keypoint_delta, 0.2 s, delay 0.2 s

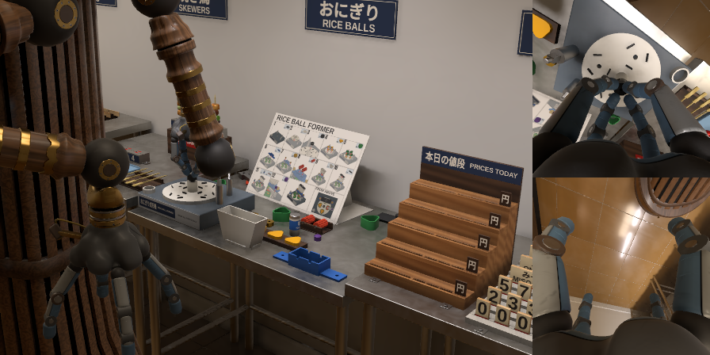R -262 642 1114, 0 100 0, 92 0 39, 195, tips 0 -110 179, 109 0 179, 0 109 179, -109 0 179. L -237 737 2218, 0 100 0, -83 0 -56, 13, tips 0 17 179, 22 2 181, 0 -16 179, -22 -2 181. Base. Camera 883, 0 33 95, 100 -1 0

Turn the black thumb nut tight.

R500500500t500500500m500500500r500500500 L502499500525500481472500520t500500500i496498497m500499500r505502498 B500500500
